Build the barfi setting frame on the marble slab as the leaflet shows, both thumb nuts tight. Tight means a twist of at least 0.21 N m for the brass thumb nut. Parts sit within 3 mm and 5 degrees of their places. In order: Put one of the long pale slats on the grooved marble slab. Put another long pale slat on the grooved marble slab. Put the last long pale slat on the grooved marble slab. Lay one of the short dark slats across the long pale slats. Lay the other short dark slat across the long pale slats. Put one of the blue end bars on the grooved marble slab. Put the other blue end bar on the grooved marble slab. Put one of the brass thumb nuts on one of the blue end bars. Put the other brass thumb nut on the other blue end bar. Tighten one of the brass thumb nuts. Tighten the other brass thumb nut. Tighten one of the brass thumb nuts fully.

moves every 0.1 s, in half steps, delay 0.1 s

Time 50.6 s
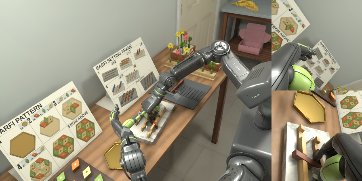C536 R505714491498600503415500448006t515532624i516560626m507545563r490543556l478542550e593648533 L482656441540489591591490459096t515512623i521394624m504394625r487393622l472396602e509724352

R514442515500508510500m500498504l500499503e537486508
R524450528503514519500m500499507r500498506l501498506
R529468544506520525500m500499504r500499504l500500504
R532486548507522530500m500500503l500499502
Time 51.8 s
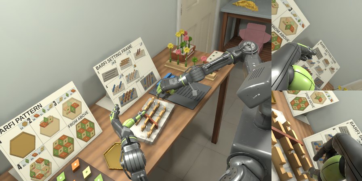C536 R521703520459588522409460487006t515532624i515562626m506543573r490541565l479540559e633657541 L483656441540489591591490459096t515512623i521394624m504394625r487393622l472396602e509724352

R525496543498520502500
R530498552495526503500
R532498552495526503500
R528498547498522502500
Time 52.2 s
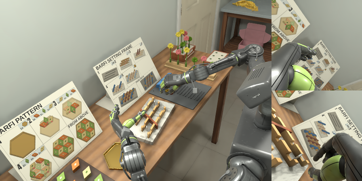C536 R527702531461588526409458505007t515532624i515562626m506544574r490540566l478540559e640662541 L483656441540489591591490459096t515512623i521394624m504394625r487393622l472396602e509724352

R523498543498520502500
R522500538496518499500
R525500545491522494500
R529500556485526491500
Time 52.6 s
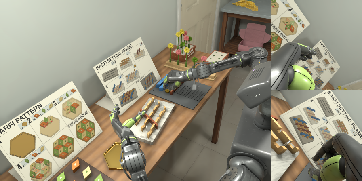C536 R532703541466590528411460520007t515532624i515562626m506544574r490540566l478540559e645665540 L483656441540489591591490459096t515512623i521394624m504394625r487393622l472396602e509724352

R529500558482526487500
R527500553479524482500
R524500551477524480500
R522500548477524480500
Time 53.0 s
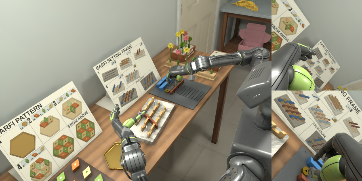C536 R539704554484597516413478544007t515532624i515562626m506544574r490540566l478540559e645663540 L483656441540489591591490459096t515512623i521394624m504394625r487393622l472396602e509724352

R522500548477522480500e481486503
R522504546477520482500
R520522540480518484500
R515538531486514487500
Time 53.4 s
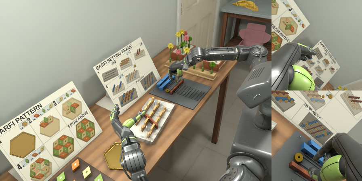C536 R544706562496600503418495557007t515532624i515562626m506544574r490540566l478540559e642661541 L483656441540489591591490459096t515512623i521394624m504394625r487393622l472396602e509724352

R510544514493508493500
R504538503
R500522498
R500506498
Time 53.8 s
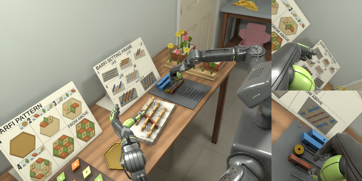C536 R545715564500600500420500560007t515532624i515562626m506544574r490540566l478540559e640661541 L483656441540489591591490459096t515512623i521394624m504394625r487393622l472396602e509724352

hold
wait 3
R501496496
hold
R500496498
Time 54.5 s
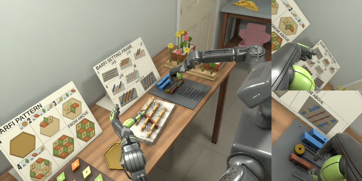C536 R545715564500600500420500560007t515532624i515562626m506544574r490540566l478540559e640661541 L483656441540489591591490459096t515512623i521394624m504394625r487393622l472396602e509724352

hold
R500496498
R500498498
R500512498
R502528498t500505500i501494500
R502530498
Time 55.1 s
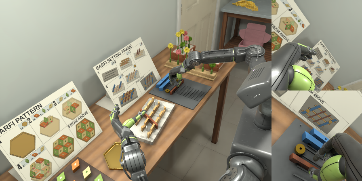C536 R545718564500600500420500560006t515532624i515561626m506544574r490540566l478540559e640662541 L483656441540489591591490459096t515512623i521394624m504394625r487393622l472396602e509724352

R502524498i501493500
R500510498i501493499
Rt500504499i501494498m500500499
Rt501509497i502490496m500500497r500501498l501500498
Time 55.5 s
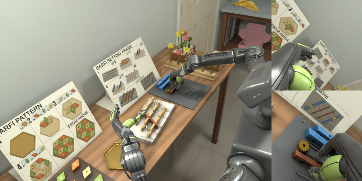C536 R545721564500600500420500560001t515534625i516556626m506544574r490540566l478540559e640663541 L483656441540489591591490459096t515512623i521394624m504394625r487393622l472396602e509724352

Rt501514495i502488495r500500497
R500494498m500500497l501500497
R500470498i502487495m500500497r500500497
R500444498m500500497r500500497l501500498
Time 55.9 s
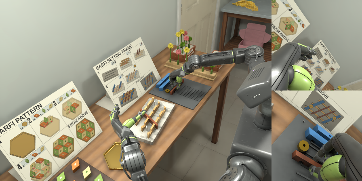C536 R545719564500600500420500560000t515536624i516556626m506544571r490540563l479540556e640662541 L483656441540489591591490459096t515512623i521394624m504394625r487393622l472396602e509724352

R501428496m500500497l500500498
R499424492500496498500t502513496m500500497r500500497l500500498
R488434474500486498500
R477450456500476500500m500500497r500501497l500501498e486486500
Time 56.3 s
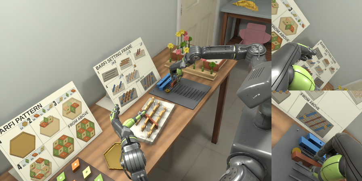C536 R544705562500600500418500557000t515536624i517556626m506544567r490540560l479540554e640658540 L483656441540489591591490459096t515512623i521394624m504394625r487393622l472396602e509724352

R469472442500468500500
R468490436500464498500m500500497r500501498l500501498
R467496433500464500500
R466498437500466500500
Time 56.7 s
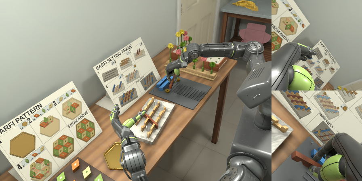C536 R537701549500600500406500534000t515536624i517556626m506544564r490541557l478541552e636655540 L483656441540489591591490459096t515512623i521394624m504394625r487393622l472396602e509724352

R471498444500470500500m500501499r500501499l500501499
R478498454500474502500
R482498460500478502500
R482498464498480500500t503513496r500501499
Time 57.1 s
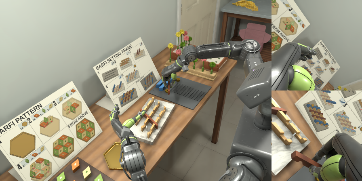C536 R531701539500600501401500515000t515536624i517556626m507545563r490542557l478542551e631652540 L483656441540489591591490459096t515512623i521394624m504394625r487393622l472396602e509724352

R479496458498476500500
R474496449500472500500e471496501
R476498451500474500500
R480498460500478500500
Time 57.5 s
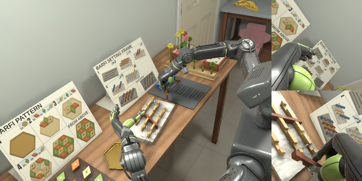C536 R526701529501600500400501496000t516536624i517556626m507545563r490542556l478542551e625651540 L483656441540489591591490459096t515512623i521394624m504394625r487393622l472396602e509724352

R482496464500480502500
R480498460500478502500
R476498449500474500500e465480492
R470498440502468500500
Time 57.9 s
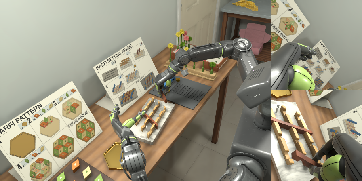C536 R521701521500600500402500479000t516536624i517556626m507545563r490542556l478542551e618649539 L483656441540489591591490459096t515512623i521394624m504394625r487393622l472396602e509724352

R466498435504464503500
R468500436504466503500e450482485
R470502438504466503500e450480483
R473508445504468503500e451498490
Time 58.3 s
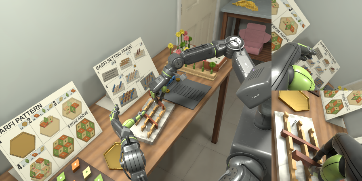C536 R514702507498600503411500454000t516536624i517556626m507545563r490542556l478542551e607645536 L483656441540489591591490459096t515512623i521394624m504394625r487393622l472396602e509724352

R484520465502480500500
R496528487
R502520498
hold
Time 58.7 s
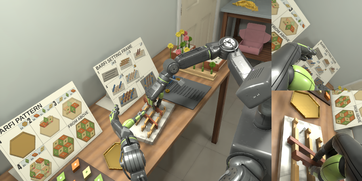C536 R511706503498600504416501446000t516536624i517556626m507545563r490542556l478542551e603646536 L482656441540489591591490459096t515512623i521394624m504394625r487393622l472396602e509724352

hold
hold
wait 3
R502500500
hold
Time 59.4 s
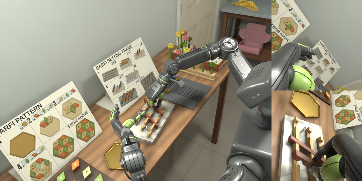C536 R512707503498600504415500447000t516536624i517556626m507545563r490542556l478542551e603647536 L483656441540489591591490459096t515512623i521394624m504394625r487393622l472396602e509724352

hold
hold
R502500500497502504500
R502500500495504505500
R502502500495504505500
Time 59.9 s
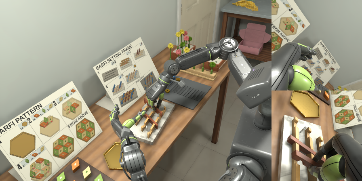C536 R512707503496600502415498448000t516536624i517556626m507545563r490542556l478542551e604647537 L483656441540489591591490459096t515512623i521394624m504394625r487393622l472396602e509724352

R502502500497504506500
R502504500
R502506498e500494498
R502506498e497490495
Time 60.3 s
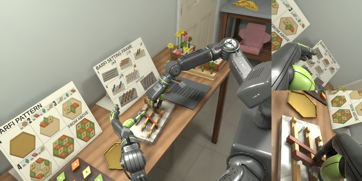C536 R512709503494600501414495450000t516536624i517556626m507545563r490542556l478542551e605648537 L483656441540489591591490459096t515512623i521394624m504394625r487393622l472396602e509724352

R502506498e497490495
R502506498
R500506498
hold
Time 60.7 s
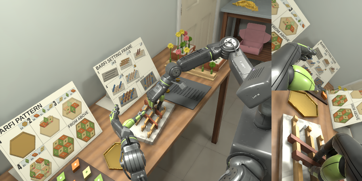C536 R512710503494600501414495450000t516536624i517556626m507545563r490542556l478542551e605647537 L483656441540489591591490459096t515512623i521394624m504394625r487393622l472396602e509724352

R502500500
hold
hold
R502504498
R502512498
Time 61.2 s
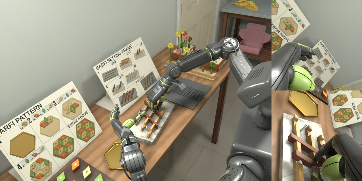C536 R512711503494600501414495450000t516536624i517556626m507545563r490542556l478542551e605647537 L483656441540489591591490459096t515512623i521394624m504394625r487393622l472396602e509724352

R502516500
R500516500
R500516498
R502514498
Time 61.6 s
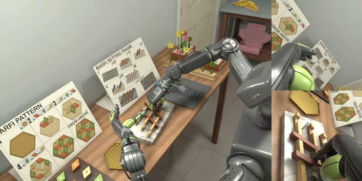C536 R512715503494600501414495450000t516536624i517556626m507545563r490542556l478542551e604648537 L483656441540489591591490459096t515512623i521394624m504394625r487393622l472396602e509724352

R502508498
hold
hold
Rt503510497i501491497
R502496500t501503499i500497499
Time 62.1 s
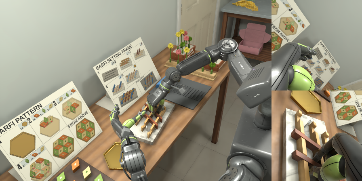C536 R512716503494600501414495450000t516536624i517556626m507545563r490542556l478542551e603648537 L483656441540489591591490459096t515512623i521394624m504394625r487393622l472396602e509724352

Rt500499500i500501500
R500492500t500497500i500503500
R500470498t500495500i500504500
R502448502
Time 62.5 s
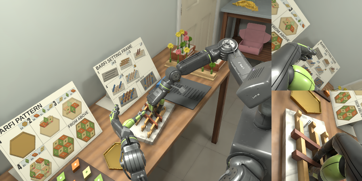C536 R511714503494600501414495449004t516533624i517559626m507545563r490542556l478542551e604648537 L483656441540489591591490459096t515512623i521394624m504394625r487393622l472396602e509724352

R507442517503508509500t500498500i500504500m500500502r500499501l500499501
R512452535507516517500i499502500m500501504r500497503l500500503
R516470547510520524500m500499506r500498506l500499504
R517486554510522526500t499496500i498504499m500497506l501497504
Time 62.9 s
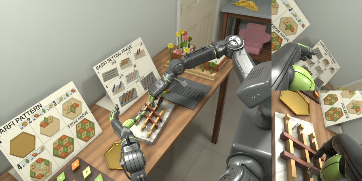C536 R513704510483598507410487458008t516531624i516562626m507545567r490540559l478541554e613644537 L483656441540489591591490459096t515512623i521394624m504394625r487393622l472396602e509724352

R515494553512522526500m500497505l501498505
R515494553512524526500m500500505r500500502l500500503
R517494558510524526500i500502500r500500502l500500503
R516494562508526524500m500500502r500500502
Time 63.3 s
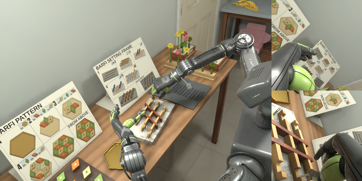C536 R515703523466592518408472472013t515527624i515566625m507543573r490540563l478540558e624643537 L483656441540489591591490459096t515512623i521394624m504394625r487393622l472396602e509724352

R516496562505526519500m500500501r500500502
R514496559502524513500r500500502
R510496548501520506500
R507494540499518504500
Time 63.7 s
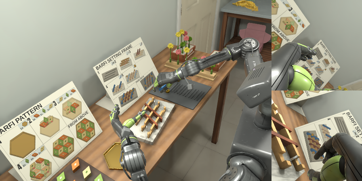C536 R518703535461588526408463487013t515527624i515566625m507543574r490540565l478539559e631652540 L483656441540489591591490459096t515512623i521394624m504394625r487393622l472396602e509724352

R510496548497520504500
R514496561495524503500
R512498559495524503500
R512498551497520504500
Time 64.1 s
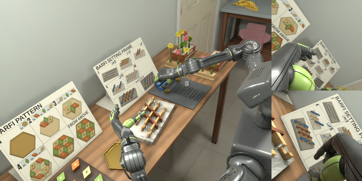C536 R520703547464588529408461504013t515527624i515566625m507543574r490540565l478539559e634655541 L483656441540489591591490459096t515512623i521394624m504394625r487393622l472396602e509724352

R509498544498518502500
R509498542496518501500
R510498550490522496500e494502501
R512500563483526491500
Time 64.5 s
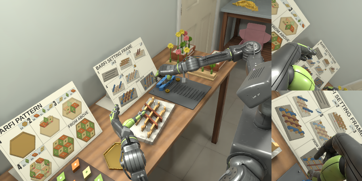C536 R522703558468590530410461519013t515527624i515566625m507543574r490540565l478539559e635656541 L483656441540489591591490459096t515512623i521394624m504394625r487393622l472396602e509724352

R511500565480526486500
R508500558478522484500
R507500554477522482500
R507500554477522482500
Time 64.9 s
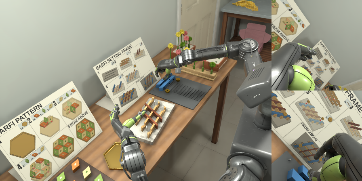C536 R524704571483597519411477540013t515527624i515566625m507543574r490540565l478539559e628651540 L483656441540489591591490459096t515512623i521394624m504394625r487393622l472396602e509724352

R507500552477522482500
R508504550477520482500
R507520542480516486500
R505538529486512489500
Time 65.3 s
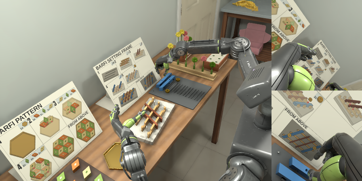C536 R526706582497600503417496555013t515527624i515566625m507543574r490540565l478539559e618650540 L483656441540489591591490459096t515512623i521394624m504394625r487393622l472396602e509724352

R504544515
R502536502
R502520498
hold
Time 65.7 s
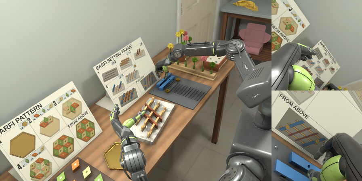C536 R527715584500600500418500557013t515527624i515566625m507543574r490540565l478539559e615652540 L483656441540489591591490459096t515512623i521394624m504394625r487393622l472396602e509724352

hold
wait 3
R501496496
hold
hold
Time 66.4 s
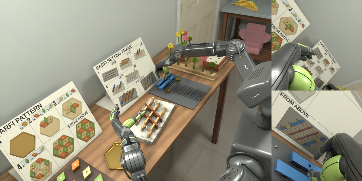C536 R527715584500600500418500557013t515527624i515566625m507543574r490540565l478539559e615652540 L483656441540489591591490459096t515512623i521394624m504394625r487393622l472396602e509724352

hold
R502512500500502500500
R502526502t500505500i500497500
R502530500
R500522498i500496500
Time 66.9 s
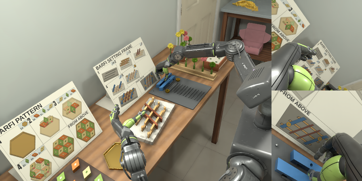C536 R527719584500600500419500558011t515529624i515565625m507543574r490540565l478539559e614654541 L483656441540489591591490459096t515512623i521394624m504394625r487393622l472396602e509724352

Rt500504500i500496500
R502500498t500499500i500498500
R502498498t501503499i501497499
Rt501508497i501492497m500500497r500501498l501501498
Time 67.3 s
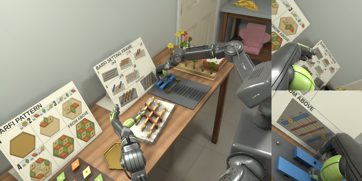C536 R527721584500600500419500558007t515532624i515563626m507543574r490540565l478539559e614654541 L483656441540489591591490459096t515512623i521394624m504394625r487393622l472396602e509724352

Rt501512496i502489496r500500497
Rm500500497l501501497
R500492498t501511497m500500497r500500497
R500468498m500500497r500500497l500500498
